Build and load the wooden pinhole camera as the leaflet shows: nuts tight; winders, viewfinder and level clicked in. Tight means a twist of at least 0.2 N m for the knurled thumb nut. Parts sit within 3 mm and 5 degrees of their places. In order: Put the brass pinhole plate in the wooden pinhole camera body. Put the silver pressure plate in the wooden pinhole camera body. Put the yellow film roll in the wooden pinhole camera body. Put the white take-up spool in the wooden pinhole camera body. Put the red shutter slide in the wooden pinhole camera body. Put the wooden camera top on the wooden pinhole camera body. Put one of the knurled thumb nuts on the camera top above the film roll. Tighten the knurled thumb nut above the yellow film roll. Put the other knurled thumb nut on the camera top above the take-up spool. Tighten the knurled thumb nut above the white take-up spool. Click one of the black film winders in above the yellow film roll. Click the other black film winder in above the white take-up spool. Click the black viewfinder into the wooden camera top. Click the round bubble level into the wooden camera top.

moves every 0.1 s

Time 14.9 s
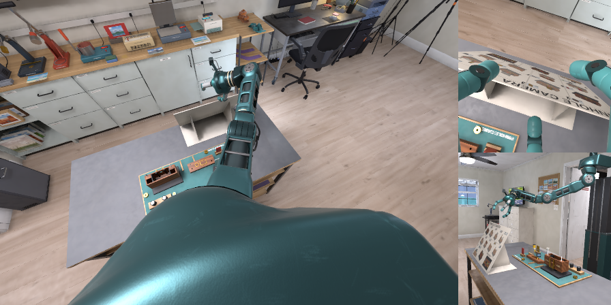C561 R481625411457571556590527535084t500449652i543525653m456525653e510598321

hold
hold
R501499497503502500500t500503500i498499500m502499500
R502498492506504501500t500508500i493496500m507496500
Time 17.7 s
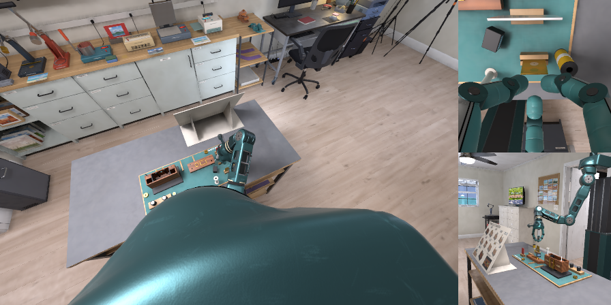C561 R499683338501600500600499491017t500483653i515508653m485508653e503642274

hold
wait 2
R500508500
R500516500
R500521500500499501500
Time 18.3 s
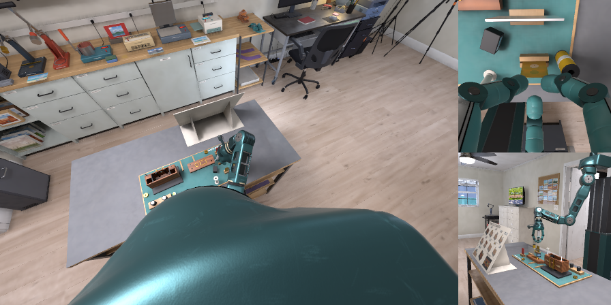C561 R499686338501600500600499491017t500483653i515508653m485508653e503642274

R500522501
R500519501500500500500
R500515500t500504500i497498500m503498500
R500509500t500506500i495497500m505497500
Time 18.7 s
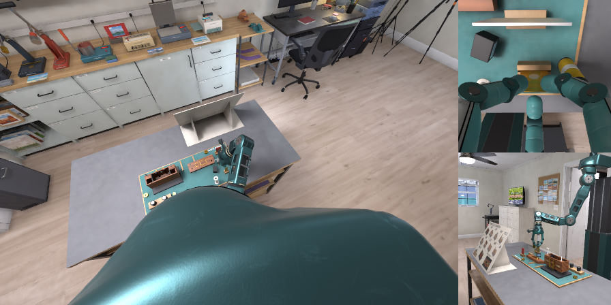C561 R499693338500600500600500492017t500483653i514508653m486508653e503642273

hold
R500501500t500506500i495497500m505497500
Rt500506500i495497500m505497500
Rt500506499i495497499m501499499
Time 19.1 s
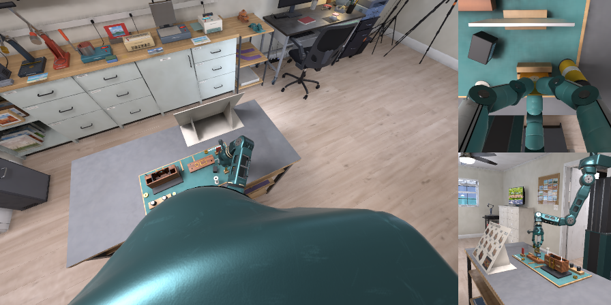C561 R499695339500600500600500492004t500491653i509505653m490506654e503642273

Rt500502498i497498498m504498497
Rt500505496i493496495m510494494
R500498500t500508495i489494492m514492491
R500492500t500509495i488493492m515491491
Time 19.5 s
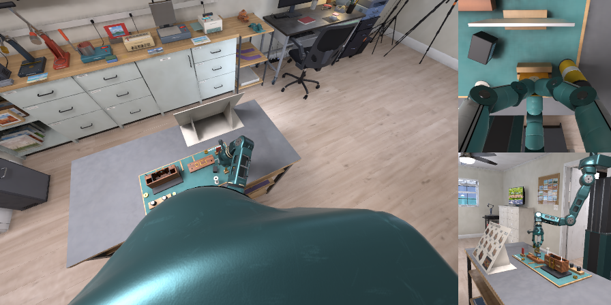C561 R499695338500600500600500492001t500492652i507504652m491505653e503642272

R500486500
R500484500m514492492
R500486500
R500492500
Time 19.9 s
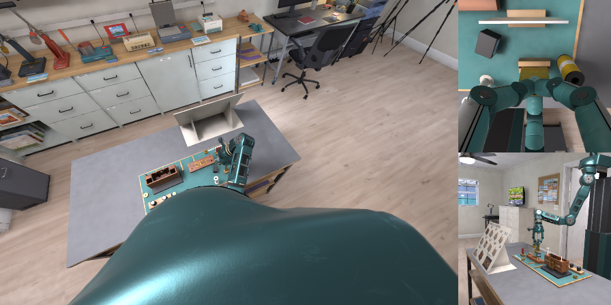C561 R499689338500600500600500492000t500493652i506504652m491505653e503642273

R500497500
hold
hold
R497490501505500500500
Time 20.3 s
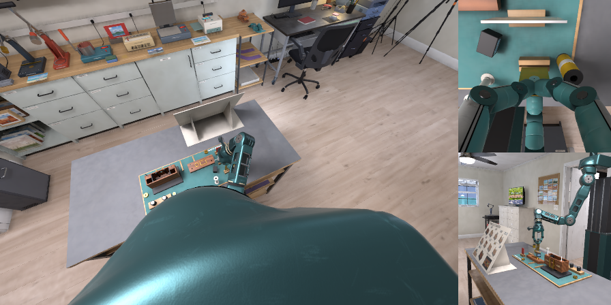C561 R499688338500600500600500492000t500493652i506504652m491505653e503642273

R493480501512500500500
R486475502520500499500
R479476503526500500500
R472478505530499502500t500508496i489495494
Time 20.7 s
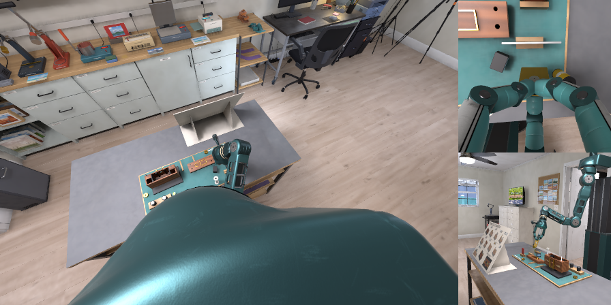C561 R492678341500595530600503492000t500493652i506504652m491505653e500645263

R466481506531499503500
R459485506530499506500i489495494
R453488506528498509500i489495493
R449491505523497510500i488495493
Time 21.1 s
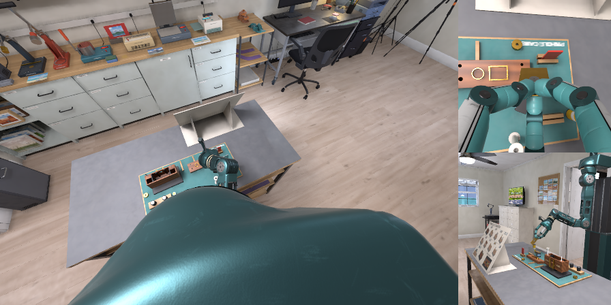C561 R475671344491575565599514498000t500493652i506504652m491505653e497647244

R446494503517497511500i488495493
R444496500510496511500i489495494
R444499497503496510500i489495493m515492491
R443500495496496507500i489495493m515492491
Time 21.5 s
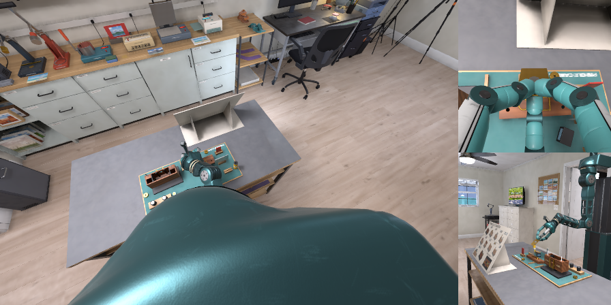C561 R452669344478565572596527504000t500493652i506504652m491505653e498647239

R443500492490497504500i488495493m515492491
R443499489484497500500i489495494m515492492
R444499487479498496500i489496494m515492492
R447499486476499491500t500509496i489493493m514492492
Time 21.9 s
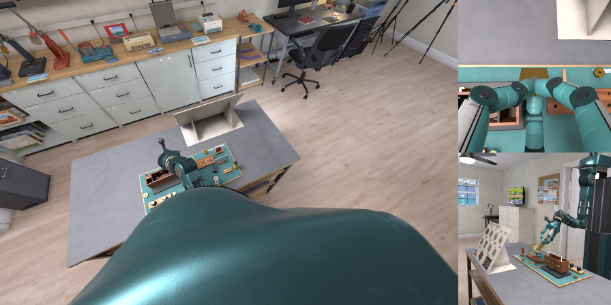C561 R429670338479581554597525500000t500493652i507504652m491505653e493647251

R451499485474501487500
R457499485474502484500
R463499486475503482500
R470500487477502481500
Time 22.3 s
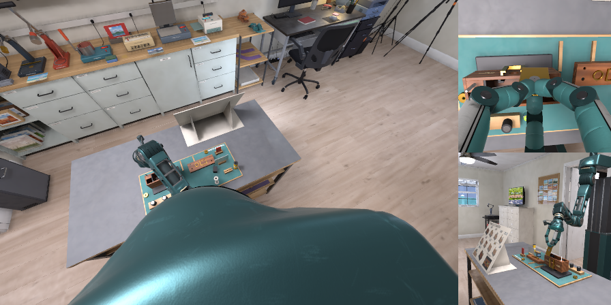C561 R413670331502597523600500492000t500493652i507504652m491505653e474640270

R476499489480502482500
R484499492485502486500
R491499496490501490500
R497500498495500495500
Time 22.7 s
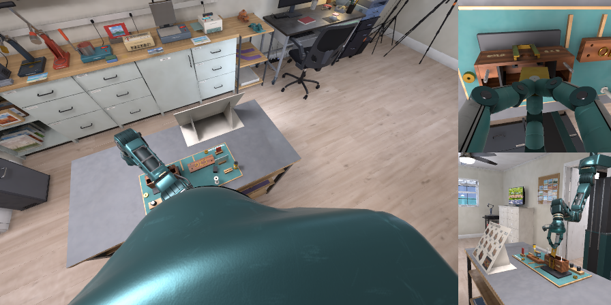C561 R407670328521598503598479492000t500493652i507504652m491505653e459629281

R500499499498500498500
hold
hold
R500501500
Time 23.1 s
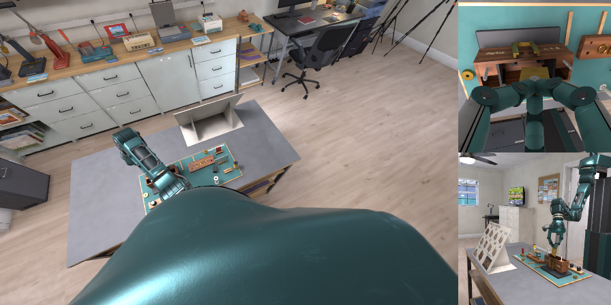C561 R407670328522598503597478493000t500493652i507504652m491505653e458628282

R500503500501500501500
R500505500
R500506499
R500505500501500501500
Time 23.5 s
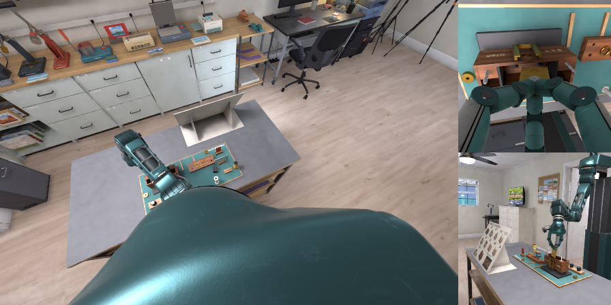C561 R407672328521598503598479492000t500493652i507504652m491505653e459629281

R499502502502500502500
R497500503503500502500
R496499501
R495500499
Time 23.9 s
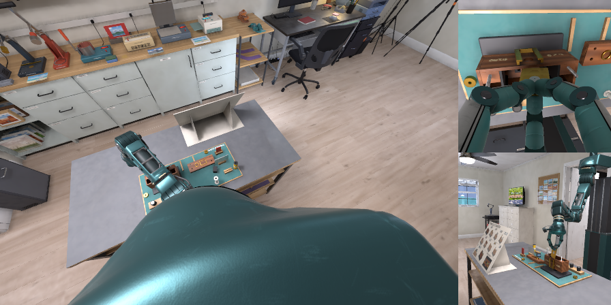C561 R406672328519598506598481492000t500493652i507504652m491505653e459630280

R494500498
R497500499499500502500
R502501501497499506500
R506502503496499508500
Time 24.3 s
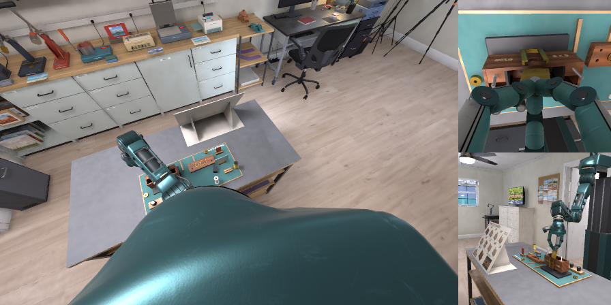C561 R405673328514599504599486493000t500493652i507504652m491505653e460630280

R507502503496499509500
R506503503495500508500
R505504502495500506500
R505505502495501504500
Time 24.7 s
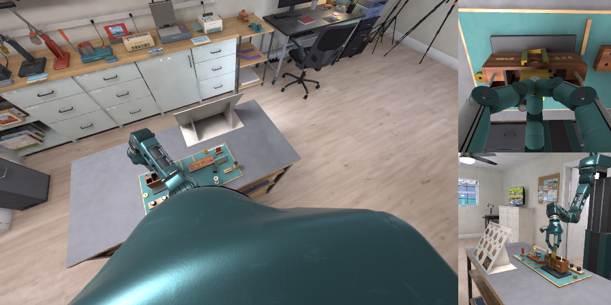C561 R407674329504600497600496494000t500493652i507504652m491505653e464632281

R504504501496501503500
hold
hold
hold
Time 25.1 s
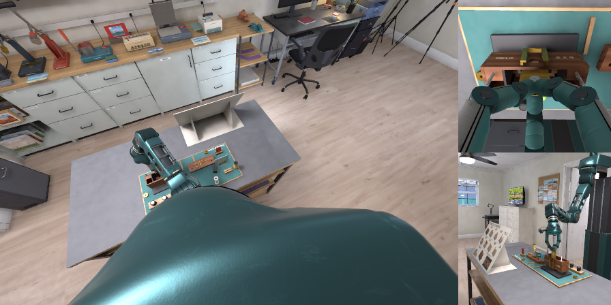C561 R408675329502600494600497493000t500493652i507504652m491505653e466632282

R500507500
R500514500
R500518500
R500517500
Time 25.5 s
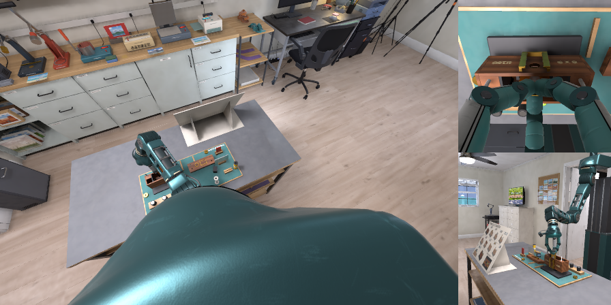C561 R408680329502600494600497493000t500493652i507504652m491505653e466632281

R500515500
R501512500
R500507500
hold
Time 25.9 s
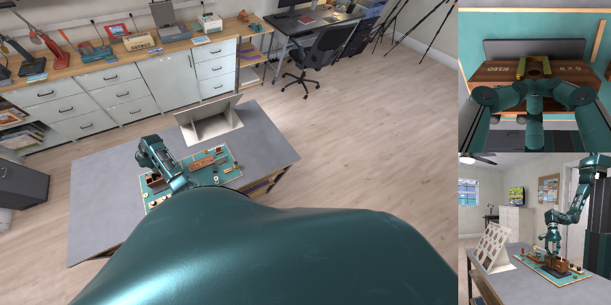C561 R408685329502600494600497493000t500493652i507504652m491505653e467633281

R500500500
hold
Rt500507496i492495495m511494494
Rt500502499i497498499m504498498
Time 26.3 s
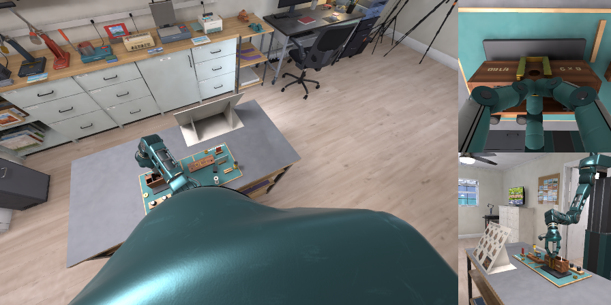C561 R408685329502600494600497493000t500493652i507504652m491505653e467633281

R500499500t500499500i501500500m499500500
Rt500499500i501501500
Rt500498500i502501500m499501500
Rt500498499i502501499m499501499
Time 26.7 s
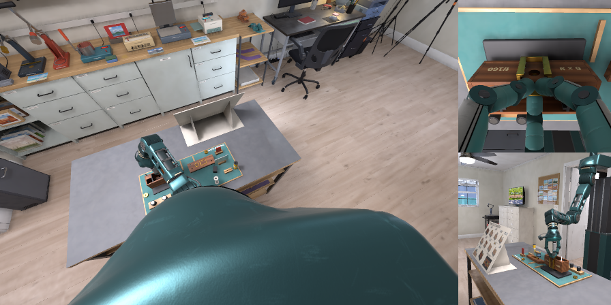C561 R408685329502600494600497493005t500491652i509505652m489506654e467633281

Rt500494500i505503500m496502499
Rt500494500i505503500
Rm498501500
R500498500500500501500
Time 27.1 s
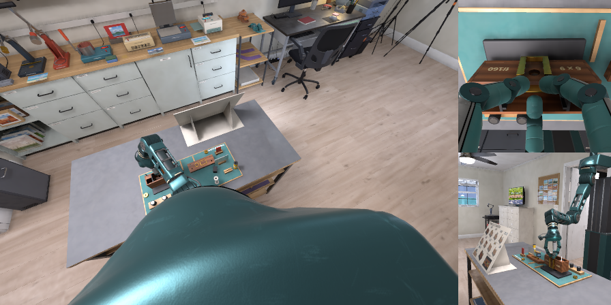C561 R408684329502600495600497493015t500485652i513508652m486508653e467633281

R501489501501500502500
R504479502504500504500
R512474506511500510500
R521476511517500515500t500498500i502501500m498501499
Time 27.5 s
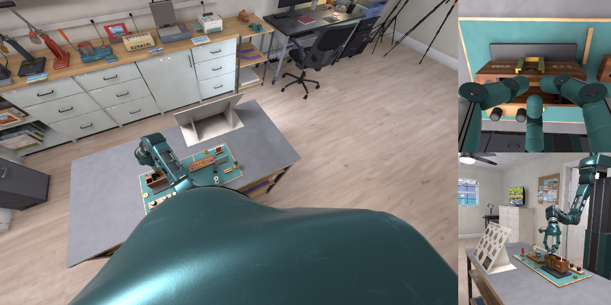C561 R411676331492600505599508493015t500484652i514508652m486508653e471636278

R530480515522501517500
R536484519524501517500m498501500
R543487521525501514500
R547490523524502510500
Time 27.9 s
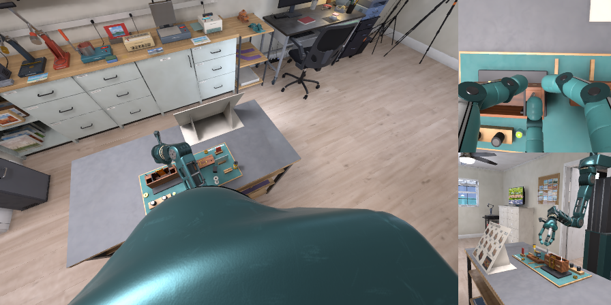C561 R425669340471588537595532499019t500482652i515509652m484509652e486644265

R550494522521502505500
R551496521518503501500
R552498518513503497500
R553500516508503494500
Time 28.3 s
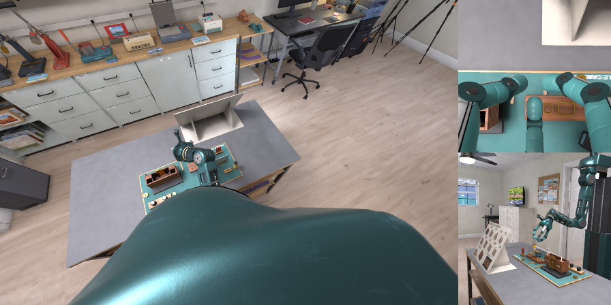C561 R446667349472577557595532503019t500482652i516509652m484509653e494646256

R553503514501503491500
R553505512495504489500
R552509510488503488500
R551513508482502487500
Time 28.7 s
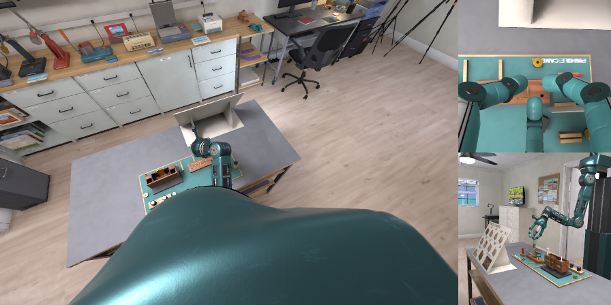C561 R469670354485585550598518498019t500482652i516509652m484509653e496646260

R548517506476502488500
R544521504472502490500
R535525502472501493500
R527528501474500495500
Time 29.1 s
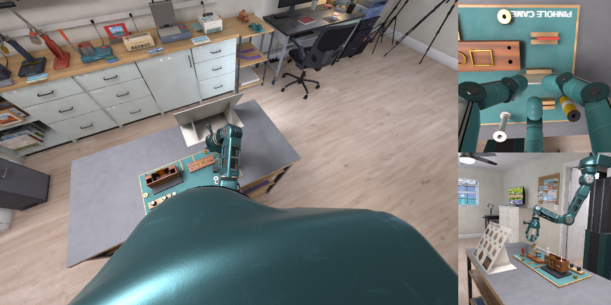C561 R486680354498599515600503492019t500482652i516509652m484509653e499640278

R516525500480500497500
R507520500488500498500
R502511499
R500504499499500500500
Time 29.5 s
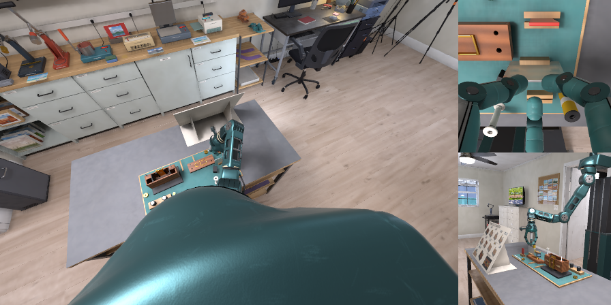C561 R489687353500600500600500492019t500482652i516509652m484509653e501636287

hold
hold
R500508501
R500516501
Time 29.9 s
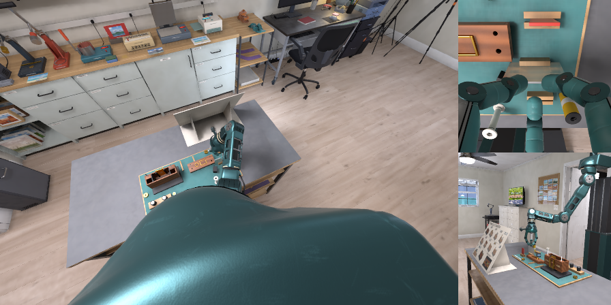C561 R489689354500600500600500492019t500482652i516509652m484509653e501636287

R500518500
R500515500t500502500i498499500m503498500
R500510500t500505500i496498500m505497500
hold
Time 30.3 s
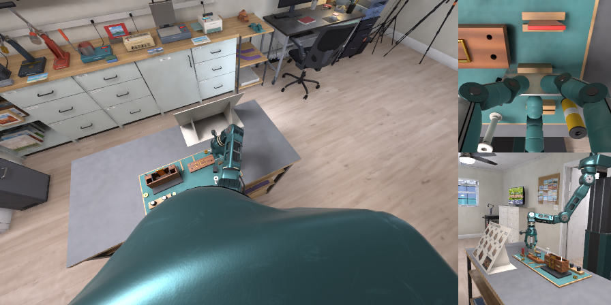C561 R489694354500600500600500492013t500485652i513508652m487507653e501636287

Rt500505500i496498500m505497500
R500500500t500505500i496498500m505497500
Ri496498500m505497500
Rt500499500i496497500m501500499
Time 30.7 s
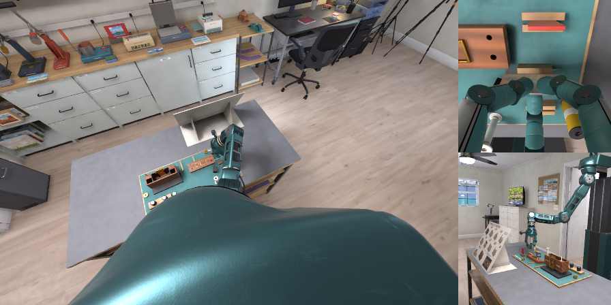C561 R489694354500600500600500492006t500489653i510506653m490506654e501636287

Ri495497500
R500499500i495497500
R500493500t500503499i496498498m506497498
R500486500t500508497i492495494m511494495
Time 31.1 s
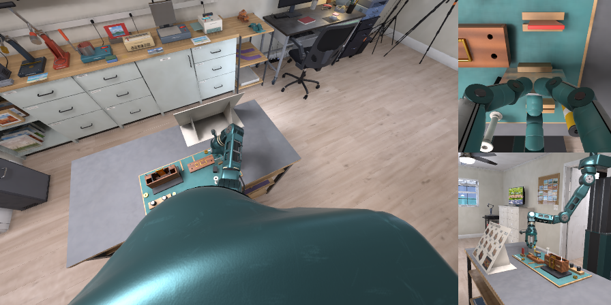C561 R489693354500600500600500492004t500489652i507504653m490506653e501636286

R500484500t500511495i488493491m516491491
R500486500t500510495i487493491m516491490
R500492500
hold
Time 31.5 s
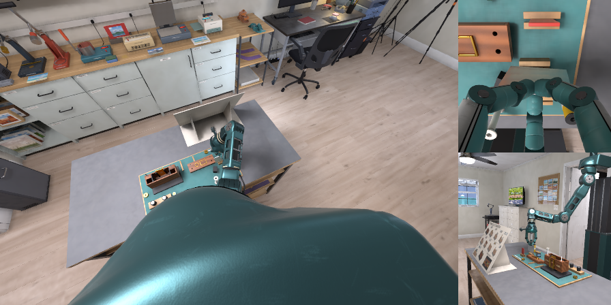C561 R489688354500600500600500492001t500492651i506504652m491505653e501636287

hold
R498488499503500500500
R495475496508500501500
R487465490517500503500
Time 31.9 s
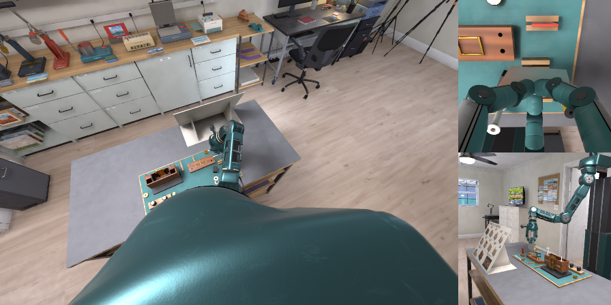C561 R487682353499600508600502492001t500492651i506504652m491505653e500637284

R478461484524499505500
R469463478527499508500
R462468475527499511500
R457475474524498514500
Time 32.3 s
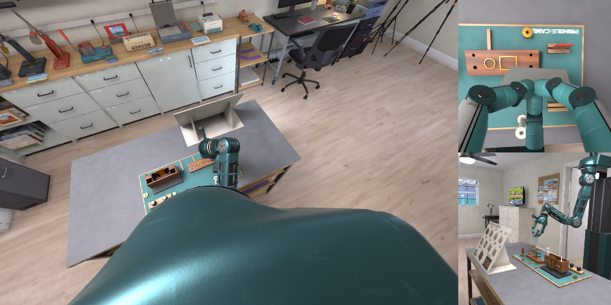C561 R474667345487589543599516497001t500492651i506504652m491505653e498645263

R454481475519497516500
R451487476512496517500
R450492477504495516500
R449497478496494513500
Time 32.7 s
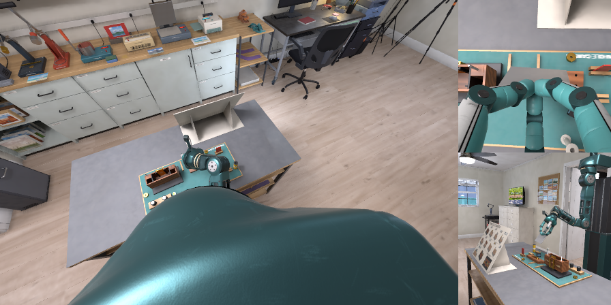C561 R453662335465578553592538505001t500492651i506504652m491505653e497647245

R447500480490494510500
R446502483483494505500
R446504485478494500500
R446505486475495494500
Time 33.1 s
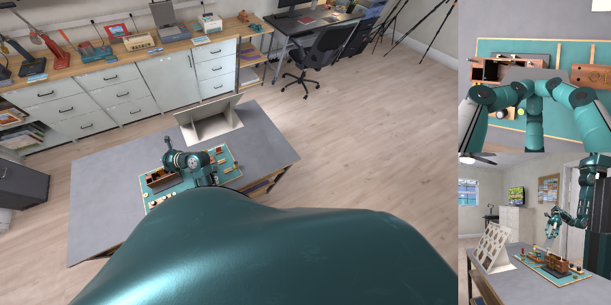C561 R431663327459586529591542502001t500492651i506503652m491505653e494647252

R448507487474495489500
R454509489475496486500
R463510491477497485500
R475510493483497487500
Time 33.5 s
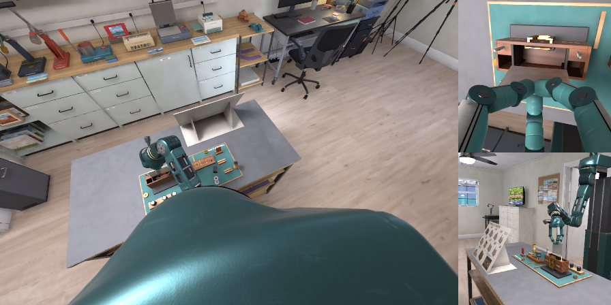C561 R414667322477597496597523496001t500492651i506503652m491505653e481641271

R486509496489498491500
R495506498495499495500
hold
hold
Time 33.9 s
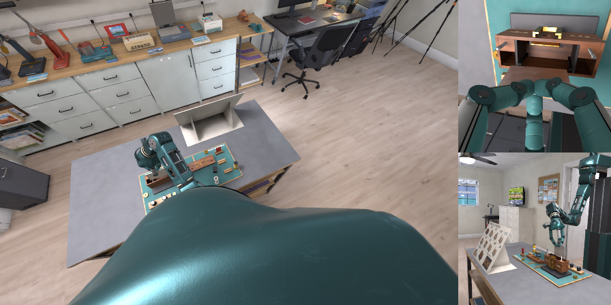C561 R412670321484598489599516496001t500492651i506503652m491505653e475638276

hold
hold
R500503500
R500505500499500501500
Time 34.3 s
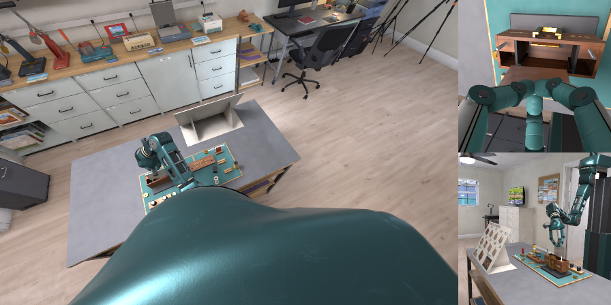C561 R412670321484598489599516496001t500492651i506503652m491505653e475638276

R500506500
R501504499499500500500
R502502496498500499500
R503501497497500499500
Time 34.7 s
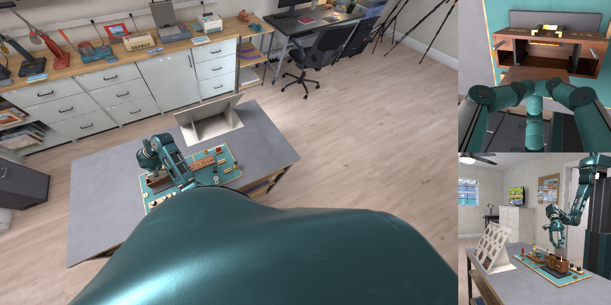C561 R412672320484598486599516495001t500492651i506503652m491505653e475638275

R504500500
R506499502
R506500503
R504501501501500498500
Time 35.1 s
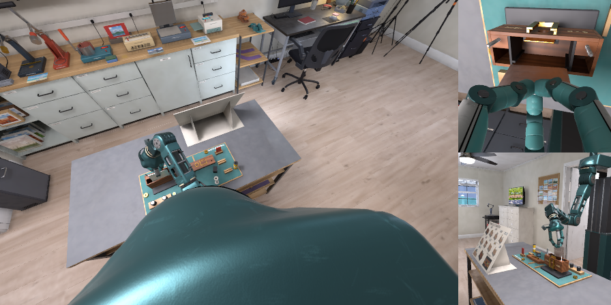C561 R415672321484598485599515495001t500492651i506503652m491505653e476638276

R500503499502499496500
R497504498503499495500
R496505498503500495500
R496504499504501497500
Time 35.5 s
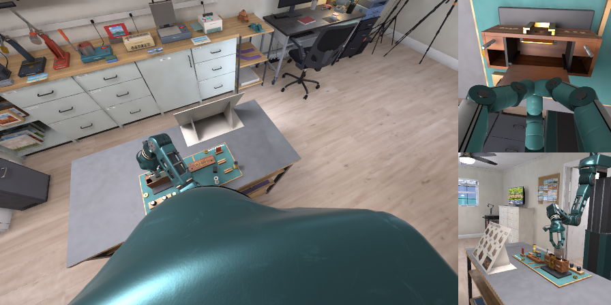C561 R414674320491599489600509496001t500492651i506503652m491505653e475638275

R497504499504500498500
hold
R499500500501500500500
hold
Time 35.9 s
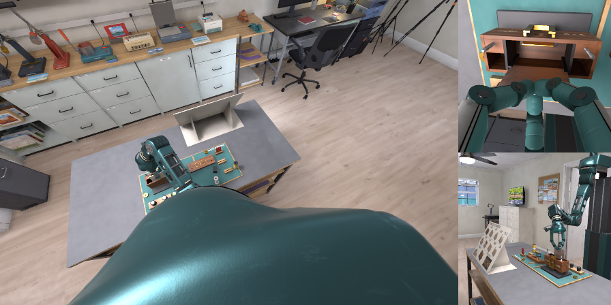C561 R413674320492599492600508496001t500492651i506503652m491505653e474638274

R500500500
R500502500
R500508500
R500514500
